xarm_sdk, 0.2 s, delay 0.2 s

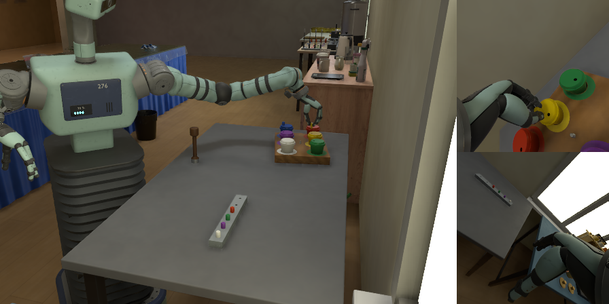R 511 -236 215, 0 0 -100, 82 57 0, 81, tips 13 -10 103, 18 89 104, 3 90 105. L 262 803 121, 0 0 -100, -67 -75 0, 4, tips 13 -30 104, 20 -46 105, 6 -46 105. Base. Camera 1475 -204 575, -83 43 -35, 46 89 0
right.set_servo_cartesian([510.6, -236.3, 214.7, 179.9, 0.1, 124.4])
right.set_gripper_position(850)
right.move_thumb(12.7, -10.4, 103.3)
right.move_index(17.8, 89.1, 104.3)
right.move_middle(3.4, 89.7, 105.3)
left.set_servo_cartesian([261.8, 802.7, 121.1, 179.9, 0.0, -41.7])
left.set_gripper_position(39)
left.move_thumb(13.4, -29.6, 104.2)
left.move_index(20.2, -46.2, 105.2)
left.move_middle(6.1, -45.5, 105.3)
base.move(0.0, 0.0, 0.0)

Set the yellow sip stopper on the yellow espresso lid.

right.move_thumb(12.6, -10.3, 103.3)
right.move_index(17.8, 89.0, 104.3)
right.move_middle(3.4, 89.6, 105.3)
left.set_servo_cartesian([261.4, 801.0, 120.9, 179.8, 0.0, -41.7])
left.set_gripper_position(0)
left.move_thumb(14.3, -44.4, 99.1)
left.move_index(18.4, -38.8, 102.3)
left.move_middle(5.0, -37.5, 101.1)
base.move(0.1, 0.0, 0.0)
